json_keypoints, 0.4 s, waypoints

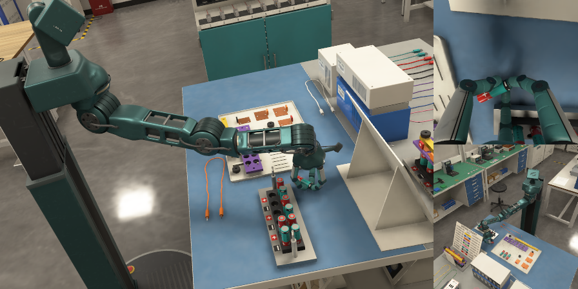R 624 -270 15, 0 0 -100, -63 -78 0, 18, tips 0 -18 152, 12 7 151, -16 10 152. Base. Camera 202 -1139 880, 15 81 -57, 94 -29 -18
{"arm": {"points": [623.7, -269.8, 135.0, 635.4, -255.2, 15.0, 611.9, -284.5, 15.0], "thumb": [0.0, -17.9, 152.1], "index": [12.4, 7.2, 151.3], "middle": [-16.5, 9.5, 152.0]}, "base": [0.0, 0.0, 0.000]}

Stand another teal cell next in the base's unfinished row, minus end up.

{"arm": {"points": [623.9, -270.7, 150.2, 631.0, -262.0, 30.2, 616.6, -280.0, 30.3], "thumb": [0.0, -10.9, 149.1], "index": [6.4, 3.2, 148.3], "middle": [-7.5, 3.5, 148.0]}}
